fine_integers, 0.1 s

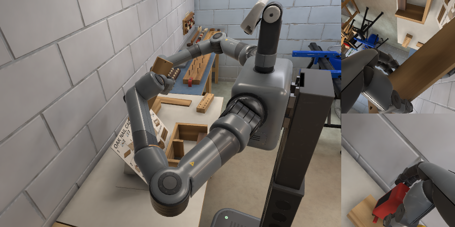R 743 -267 202, 7 4 -100, 90 42 8, 68, tips 17 5 124, 27 89 125, 6 89 125, -16 89 121. L 454 50 479, 73 -69 -1, 53 55 64, 69, tips 17 -6 124, 28 -92 125, 6 -91 125, -16 -89 121. Base. Camera -7 775 892, 41 -72 -57, -89 -44 -8
74335,-26722,20222,16627,26221,1060,6779,1703,464,12377,2738,8877,12503,560,8910,12455,-1639,8934,12094,45442,5000,47925,10520,11769,-468,6898,1705,-576,12394,2769,-9193,12484,560,-9055,12488,-1636,-8902,12089,0,0,0

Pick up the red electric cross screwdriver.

74427,-26720,18254,16638,26202,1047,6798,1709,433,12376,2751,8915,12529,560,8894,12453,-1656,8916,12093,45439,5004,47960,10529,11740,-444,5407,1922,-4281,11789,2579,-6700,12373,560,-7796,12316,-1639,-8337,12100,-14,0,0
